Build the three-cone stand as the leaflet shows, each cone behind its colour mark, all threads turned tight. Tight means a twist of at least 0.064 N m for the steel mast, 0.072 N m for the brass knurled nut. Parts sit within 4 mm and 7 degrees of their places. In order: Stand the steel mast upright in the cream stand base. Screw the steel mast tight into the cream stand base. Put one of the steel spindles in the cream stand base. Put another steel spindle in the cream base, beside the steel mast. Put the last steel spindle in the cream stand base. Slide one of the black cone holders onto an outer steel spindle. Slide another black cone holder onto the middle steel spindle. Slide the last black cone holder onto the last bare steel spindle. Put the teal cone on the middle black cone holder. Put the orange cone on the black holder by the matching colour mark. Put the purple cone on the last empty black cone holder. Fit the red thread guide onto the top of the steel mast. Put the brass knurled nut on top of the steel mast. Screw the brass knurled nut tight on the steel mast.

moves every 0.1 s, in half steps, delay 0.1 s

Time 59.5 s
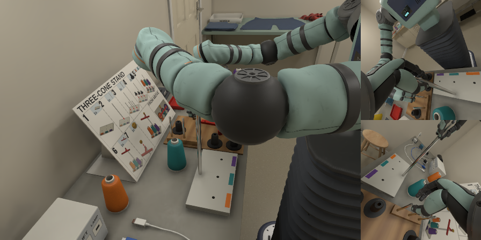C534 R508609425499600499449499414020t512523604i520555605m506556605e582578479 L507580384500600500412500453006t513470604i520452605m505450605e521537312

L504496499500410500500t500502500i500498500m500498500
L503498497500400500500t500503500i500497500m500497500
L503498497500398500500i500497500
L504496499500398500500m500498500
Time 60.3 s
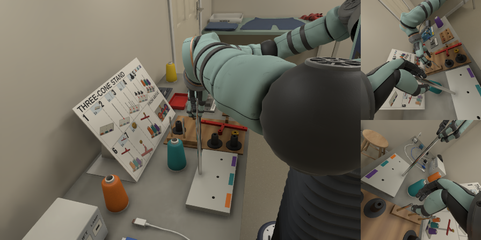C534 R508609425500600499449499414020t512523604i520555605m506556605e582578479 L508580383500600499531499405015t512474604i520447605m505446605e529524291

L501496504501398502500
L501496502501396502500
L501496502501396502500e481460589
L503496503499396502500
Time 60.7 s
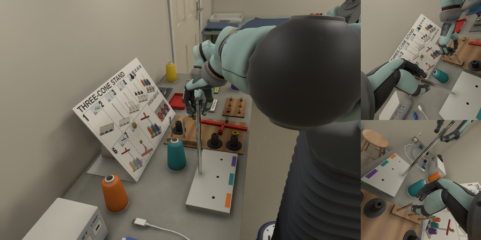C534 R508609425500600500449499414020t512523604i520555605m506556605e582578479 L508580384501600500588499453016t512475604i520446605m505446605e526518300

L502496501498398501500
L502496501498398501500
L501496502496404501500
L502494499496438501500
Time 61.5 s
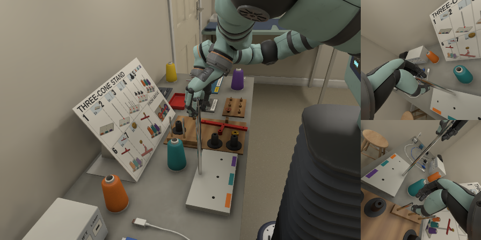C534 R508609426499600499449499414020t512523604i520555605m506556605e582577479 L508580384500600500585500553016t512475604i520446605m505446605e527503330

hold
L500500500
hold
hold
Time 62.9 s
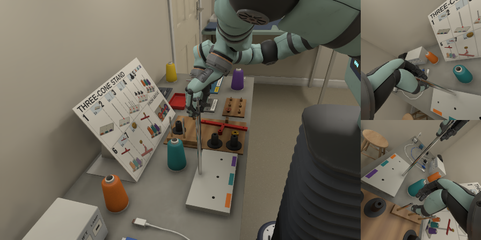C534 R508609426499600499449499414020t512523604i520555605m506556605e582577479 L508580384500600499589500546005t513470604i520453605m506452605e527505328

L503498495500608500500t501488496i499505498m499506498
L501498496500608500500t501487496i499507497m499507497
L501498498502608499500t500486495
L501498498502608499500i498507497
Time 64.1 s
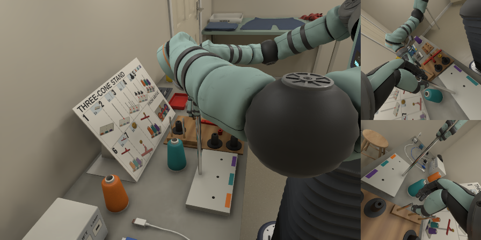C534 R508609426499600499449499414020t512523604i520555605m506556605e582577479 L507580383499600499467499406003t514468604i521452605m505452605e526532296

L502496501499610498500
L502496501500594500500
L502496501500550500500t499489496i498507498m500508497
L504496499500514500500t500488495m500508496
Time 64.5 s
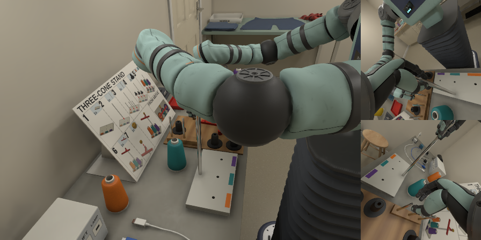C534 R508609426500600499449499414020t512523604i520555605m506556605e582577479 L507581384500600500410500456003t513468604i521452605m505452605e521536313

hold
L502496499498500501500
L502496499t500488496
hold
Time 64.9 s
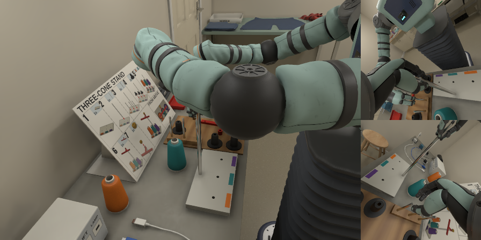C534 R508609426500600499449499414020t512523604i520555605m506556605e582577479 L507581384500600500407500462003t513468604i520453605m505452605e521536315

L502496499500498500500t500493498i499504499m500504498
L502496499500492500500t500499500i500501500m500501500
L501496498500484500500t500501500i500499500m500499500
L502498499500472500500t500501500i500498500m500498500
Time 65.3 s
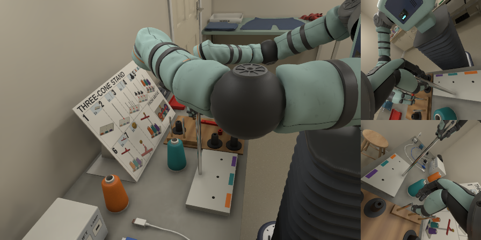C534 R508609426499600499449499414020t512523604i520555605m506556605e582577479 L507580384500600500408500460004t512469604i521452605m506451605e521536315

L504498499500452500500t500502500i500498500m500498500
L503498497500426500500t500503500i500498500m500498500
L503496497500406500500t500504500i500497500m500497500e519486425
L504496499500400500500t500502500
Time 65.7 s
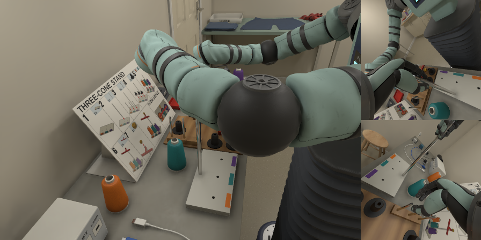C534 R508609426500600499449499414020t512523604i520555605m506556605e582577479 L507581384500600499429500429009t512471604i521450606m506449605e523536305

L504496499501398502500
L504496499501398502500t500501500i500498500m500499500
L504498501502398499500i499499500
L505498503502398499500
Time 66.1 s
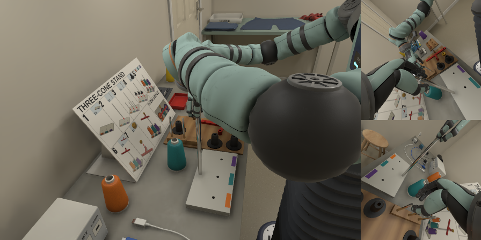C534 R508609425499600500449499414020t512523604i520555605m506556605e582578479 L507581383500600499499499400014t512474604i521447606m506447605e528528292

L505496503500400500500
L502496501501398502500t501501500i500499500
L501496502501396502500
L501494504501398502500
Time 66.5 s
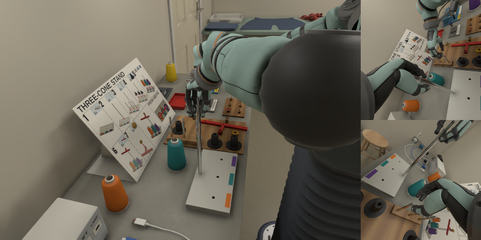C534 R508609425500600499449499414020t512523604i520555605m506556605e582578479 L508581383501600499569499427015t512474604i520446606m506446605e528520294

L501496504501398502500
L501496502498396501500e490448603
L502496501498396501500
L502496501496396501500
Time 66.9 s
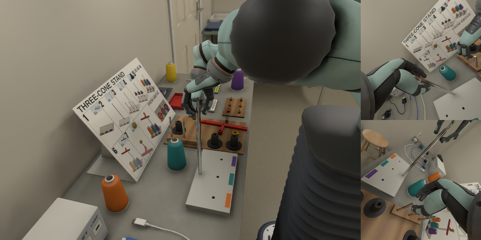C534 R508609425500600500449499414020t512523604i520555605m506556605e582578479 L508581384501600501600499496016t513475604i520446606m506446605e525512312

L502494499496412501500
L502494499498452501500
hold
hold
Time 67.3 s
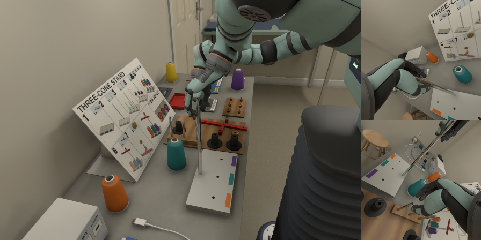C534 R508609426499600499449499414020t512523604i520555605m506556605e582578479 L508580384500600500585500553016t513475604i520446606m506446605e527503330

hold
hold
Lt500496500i500505500m500505500
Li500506500
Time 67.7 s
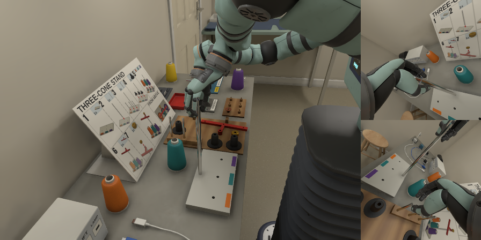C534 R508609425499600499449499414020t512523604i520555605m506556605e582578479 L508580384500600500585500553016t513475604i520446606m506446605e527503330

Lt500496500i500506500m500505500
Li500502500m500501500
Lt500495499i499503499m500503499
Lt501489496i499506497m499506497
Lt501485494i498508497m499508496
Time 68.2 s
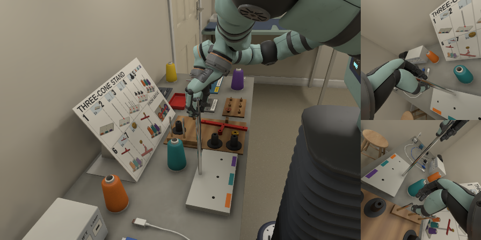C534 R508609426499600499449499414020t512523604i520555605m506556605e582578479 L508580384500600500585500553006t513470604i520452605m505452605e527503330

hold
L502496499500518500500t501486495
L503498497500560500500
L503498495500594500500
L501498496502606499500
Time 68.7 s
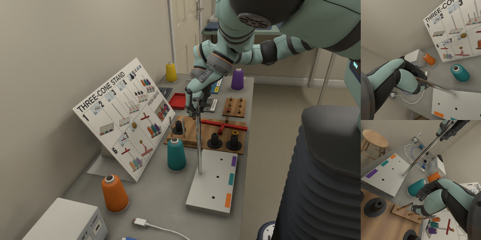C534 R508609426499600499449499414020t512523604i520555605m506556605e582578479 L508581384500600500594500534004t513469604i519453605m505453605e526506324

L501498496502608499500
L503498497500608500500
L501498498500610500500
L501498498502608499500
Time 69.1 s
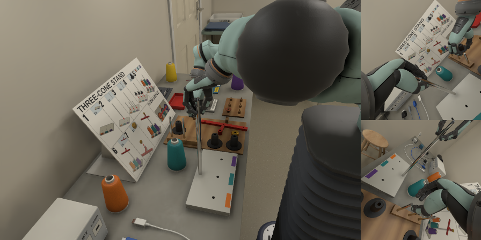C534 R508609425499600499449499414020t512523604i520555605m506556605e582578479 L508581384501600499590499456004t514469604i519452605m505453604e526518301

L501498496502604499500
L499498498502604499500t499487495i499508497
L499498498502604499500
L499498498502606499500
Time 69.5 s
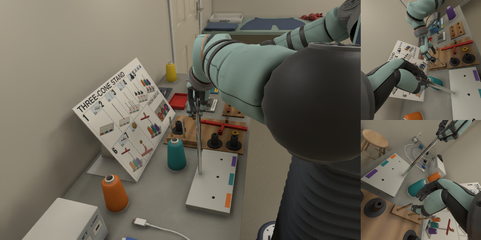C534 R508609426499600499449499414020t512523604i520555605m506556605e582578479 L508581384500600499530499405004t514468604i520452605m505452605e529524291

L500498500501608498500
L500498500501610498500
L500498500501610498500
L502498501500610500500
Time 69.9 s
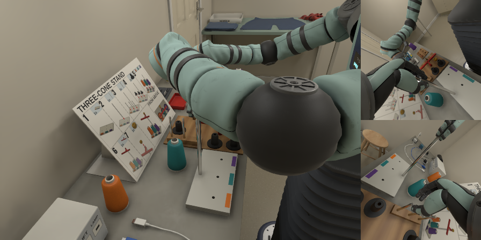C534 R508609426499600499449499414020t512523604i520555605m506556605e582578479 L507581383500600499452499412003t513468603i520452605m505452605e525534299

L502496501500600500500
L502496499500560500500
hold
L504496499500504500500
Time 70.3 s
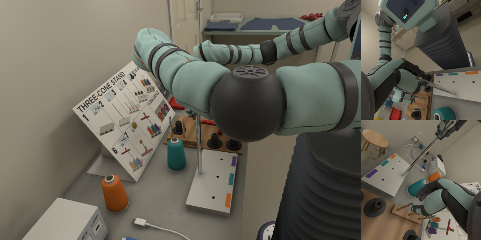C534 R508609426500600499449499414020t512523604i520555605m506556605e582578479 L507581384500600500408500461003t513468603i520452605m505452605e521536314

Lt499489496
Lt498493498i499506498m500505499
hold
hold
hold
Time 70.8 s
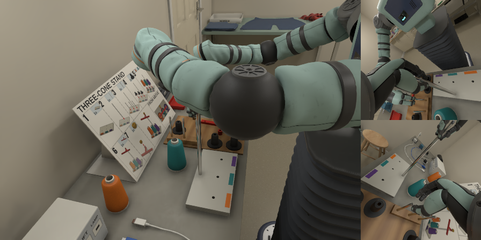C534 R508609426499600499449499414020t512523604i520555605m506556605e582578479 L507581384500600500407501463004t513469604i520453605m505453605e521536315

L504496499t499493497i499504498m501503498
Lt498494498
Lt498495498i499503499
Lt499493498
Lt500492497i499504499
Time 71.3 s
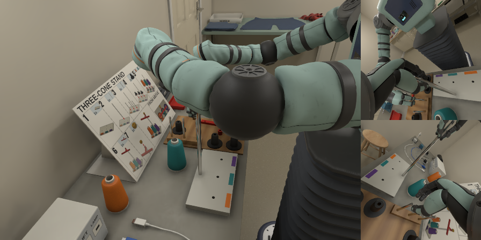C534 R508609426500600499449499414020t512523604i520555605m506556605e582578479 L507581384500600500407501462004t512470604i520453605m506452605e521536315

L502496499498496501500t500496499i499502499m500502499
L502496499498490501500t500501500i500500499m499500500
L502496499500480500500i500499500m500499500
L502496499500468500500t500502500i500498500m500498500
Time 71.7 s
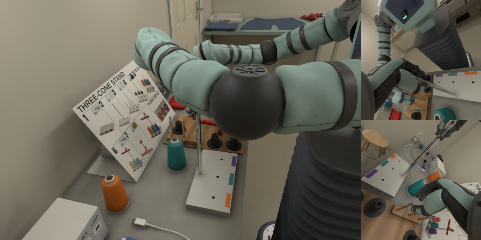C534 R508609426499600499449499414020t512523604i520555605m506556605e582578479 L507580384500600500409500459005t512470604i520453605m506451605e521536314

L504496499501446502500t500502500i500497500m500498500
L504498499501420502500t500503500i500496500m500497500e516494435
L503498497500406500500m500497500
L503496497502402499500i500497500m500497500
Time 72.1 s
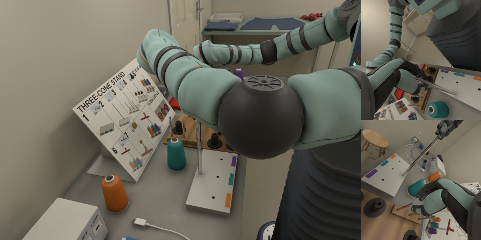C534 R508609426500600499449499414020t512523604i520555605m506556605e582578479 L507580384500600499433499426011t512473604i520450605m505449605e523536304

L504498499502400499500t501502500
L504496499500400500500
L504496501501402502500
L505496503501402502500i500499501
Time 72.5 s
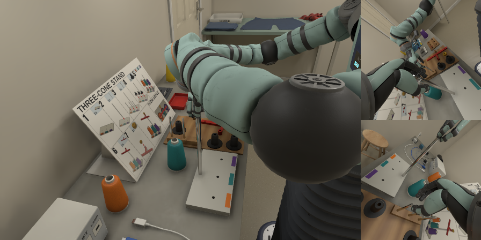C534 R508609425500600499449499414020t512523604i520555605m506556605e582578479 L508580383500600499502499400016t512475604i520447605m505446605e528528292

L503496503502402499500
L502496501502402499500
L501496502501400502500
L501496502501400502500e480468573
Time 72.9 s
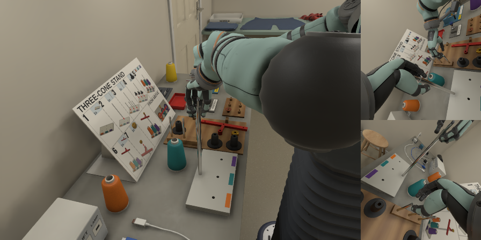C534 R508609425500600499449499414020t512523604i520555605m506556605e582578479 L508580383501600500569499427017t513475604i521446606m505446605e528521294

L501496502500400500500
L502496501498400501500
L502496501496400501500
L502498501498400501500
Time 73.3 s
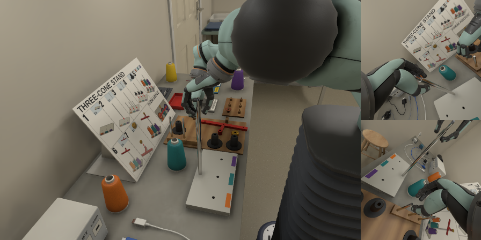C534 R508609426500600500449499414020t512523604i520555605m506556605e582578479 L508580384501600501600499494017t513475604i521446606m505446605e525513311

L502496501498426501500
L502496499498466501500
hold
hold
